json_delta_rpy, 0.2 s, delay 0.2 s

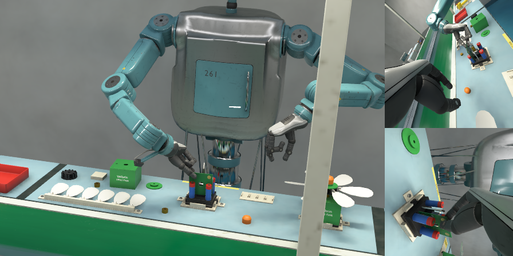R 391 -29 106, -3 68 -73, -100 -1 3, 0, tips 15 38 125, 17 51 126, 6 44 74. L 407 232 203, 1 0 -100, -47 88 0, 16, tips 15 -25 124, 16 -68 125, 7 -44 74. Base. Camera 2046 339 810, -93 -21 -31, -24 97 5

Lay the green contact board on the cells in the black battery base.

{"right": {"position": {"x": 0.0, "y": -6.4, "z": 0.0}, "thumb": {"thumb_x": 0.1, "thumb_y": 0.9, "thumb_z": -0.5}, "middle": {"middle_x": 0.0, "middle_y": 0.1, "middle_z": -1.8}}}
